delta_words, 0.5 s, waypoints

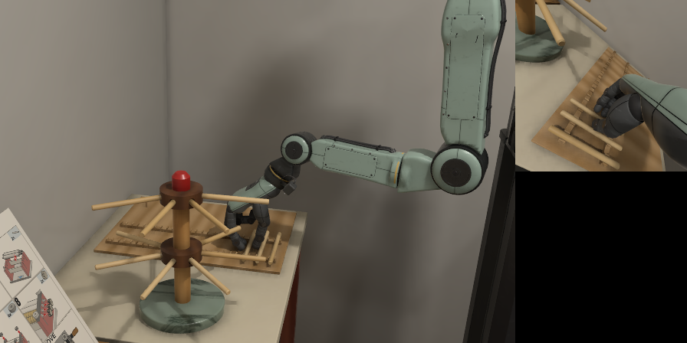R 2 683 1291, 7 100 -1, -98 8 17, 14, tips 20 39 149, 30 73 150, 8 73 150, -13 49 79. Camera 712, 1 36 93, 100 -3 0

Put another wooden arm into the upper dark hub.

R right 1 tipaway 0 close 14t500505500i500493500m500493500r500500500
